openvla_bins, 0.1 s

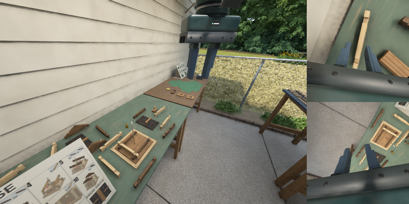R 121 -76 278, 0 87 50, -99 6 -10, 32. L -738 336 437, -12 56 82, 92 37 -12, 32. Base. Head -7 30. Camera 598, 0 -87 -49

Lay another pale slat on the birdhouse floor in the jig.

128 128 128 128 128 128 74 127 131 130 128 128 128 74 128 128 128 128 128
